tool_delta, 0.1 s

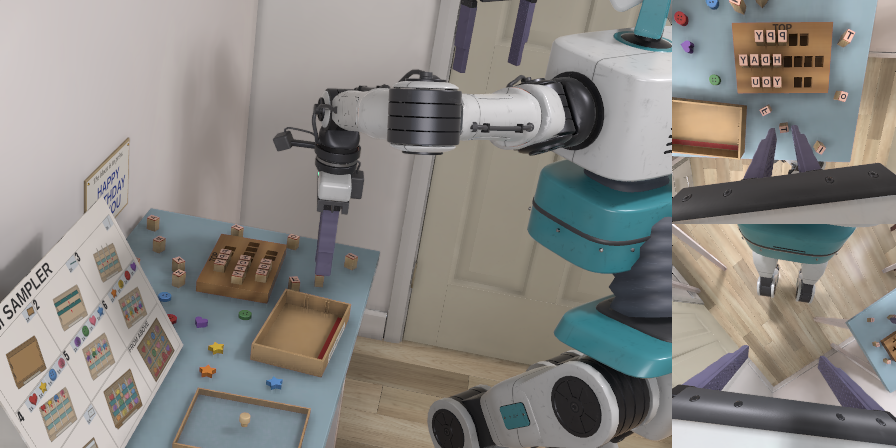R 340 522 1740, 0 100 0, -81 0 -59, 128. L 72 773 1386, 0 100 0, -1 0 100, 29. Base. Camera 817, 5 45 89, 99 -12 0

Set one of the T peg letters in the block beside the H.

R500500500 L500500506 B500500500
